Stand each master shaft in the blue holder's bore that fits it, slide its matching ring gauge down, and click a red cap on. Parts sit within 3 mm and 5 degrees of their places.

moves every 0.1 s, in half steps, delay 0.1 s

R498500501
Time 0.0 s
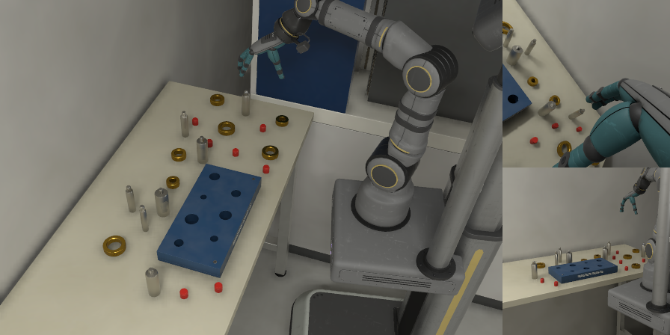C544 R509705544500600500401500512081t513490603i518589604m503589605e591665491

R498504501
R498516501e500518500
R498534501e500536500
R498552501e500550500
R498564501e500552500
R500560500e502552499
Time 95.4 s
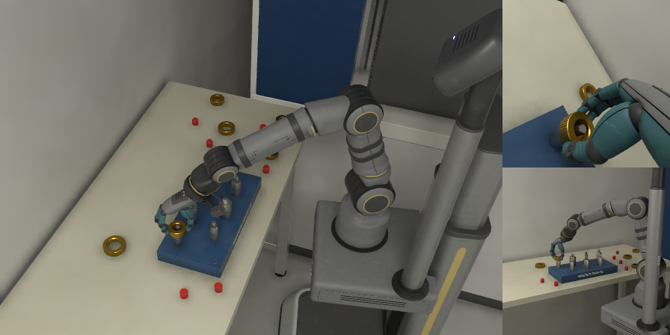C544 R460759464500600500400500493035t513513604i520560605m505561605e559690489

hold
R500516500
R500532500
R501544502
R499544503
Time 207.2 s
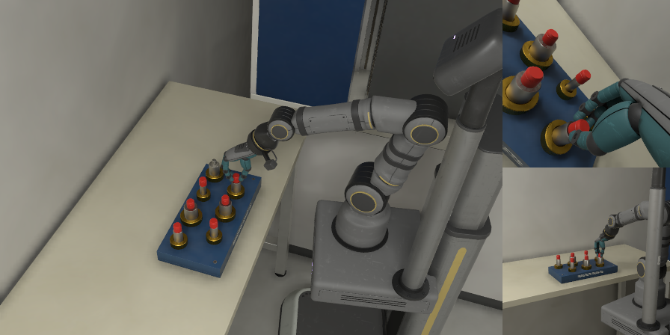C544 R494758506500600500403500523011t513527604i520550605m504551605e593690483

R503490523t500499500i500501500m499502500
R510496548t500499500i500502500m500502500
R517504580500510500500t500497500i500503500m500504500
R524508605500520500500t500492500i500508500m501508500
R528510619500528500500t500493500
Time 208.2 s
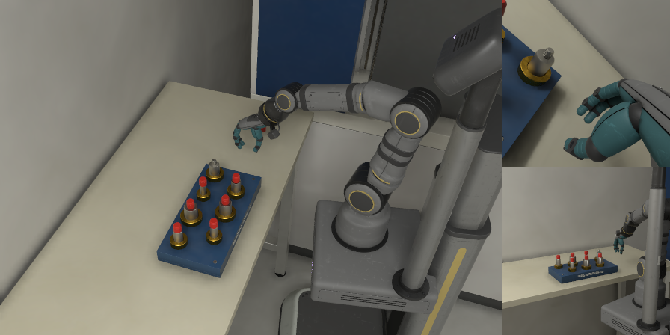C544 R502759539500600499411500545031t513518604i520561605m505561605e588688487

R529514625502532499500
R529518625502532499500
R527522617502530499500
R525526607502528499500
R521530589503524501500
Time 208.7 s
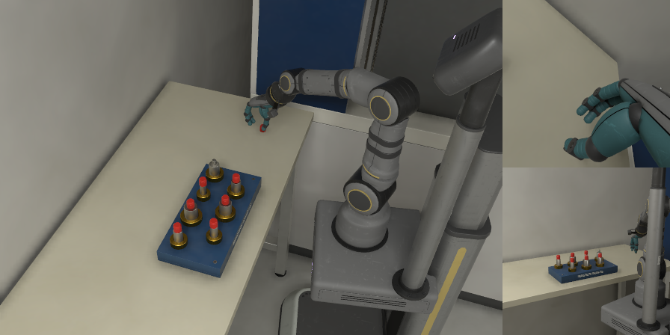C544 R509762566500600499424501565031t513518604i520561605m505561605e577687495

R516532572501520502500
R510532548500514500500
R506526528502508499500
R503518512
hold
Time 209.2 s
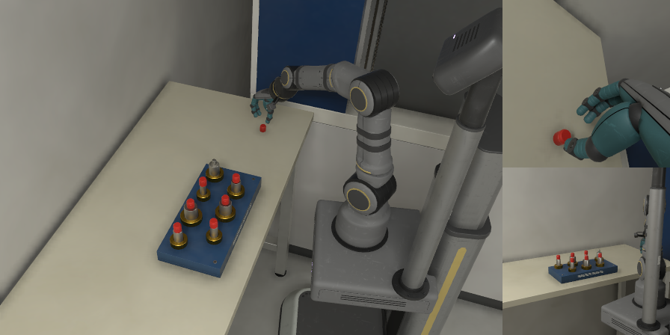C544 R512769581500600499434501575031t513518604i520561605m505561605e568688503

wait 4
R497500499
hold
R497500499
R497500499
hold
hold
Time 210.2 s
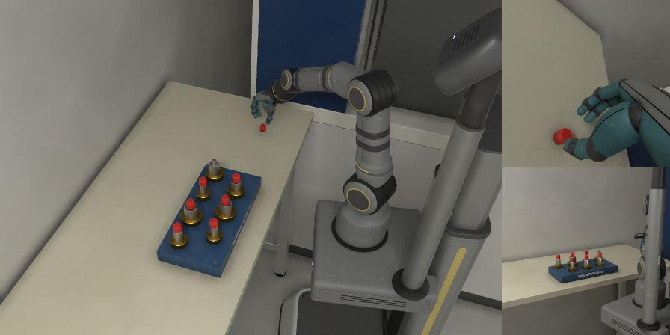C544 R512770581500600500434500575031t513518604i520561605m505561605e568688503

hold
R500518500
R503534501498500501500
R503546501
R501542502
R500528500
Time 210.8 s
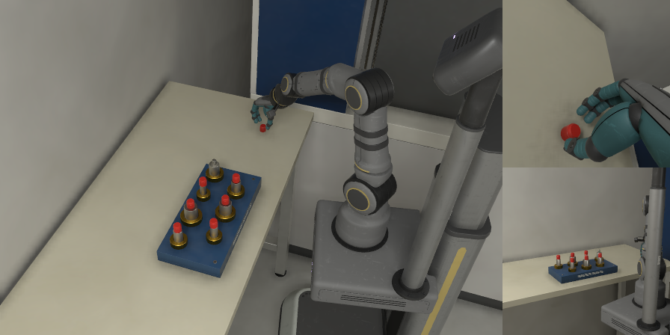C544 R512776581500600499434500575031t513518604i520561605m505561605e566689505

hold
hold
hold
R498500501t500503500i500497500m500497500
Rt500505500i500495500m500495500
Rt500505500m500495500
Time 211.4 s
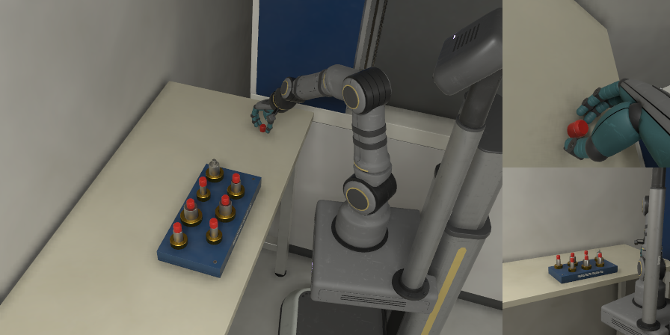C544 R512778581500600499434500575028t513519604i520560605m505560605e565689506

Rt500505500i500495500m500494500
Rt500504500i500495500m500494500
Rt500504500i500495500m500494500
Rt500504500i500495500m500494500
Rt500499500i500495500m500499499
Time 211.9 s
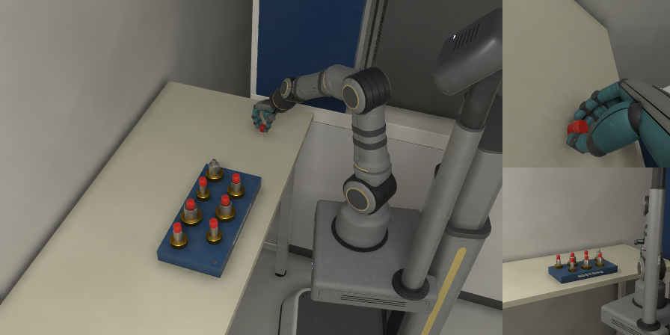C544 R512778581500600500434500575015t513525605i520552605m505552606e565689506

Ri500495500m500500499
Rt500505499i499498500m500496499
Rt501515496i498496498m500492497
Rt501516496
Rt502516495i499495498m499492497
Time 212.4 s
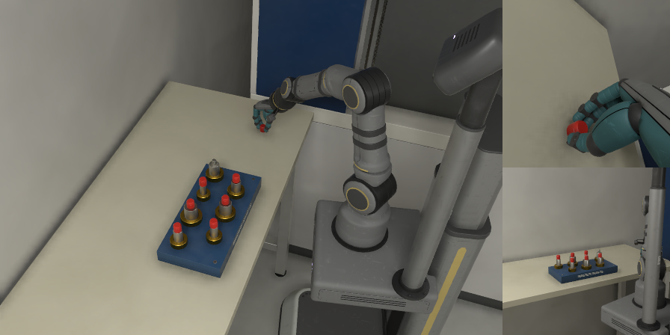C544 R512778581500600500434500575012t513525605i520549605m506550605e565689506

Rt501516495i499494498
R497498497
R488490481i499493497m500491496
R475480458502498499500
R461466430502490499500
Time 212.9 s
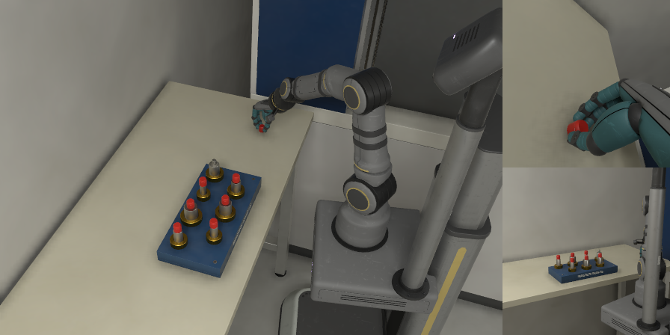C544 R511777579500600500434500575011t513526604i520550605m505550606e565689506

R449456409500482500500
R443448399500476500500
R438446394500472500500t501517494i498493498m499490495
R437446392500470500500t501519493i498492497m499489494
R437448390498470501500t502521492i498491497m499488494
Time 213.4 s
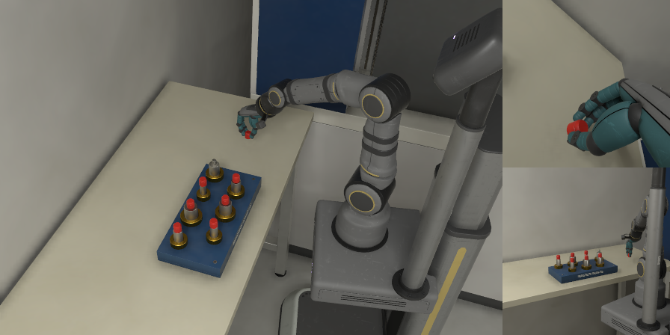C544 R500767559500600501423499564011t513526604i520550605m505550606e574687497

R438448389497472499500
R437448392497472499500
R439452396500472500500
R443456400500474500500
R451466412500478500500
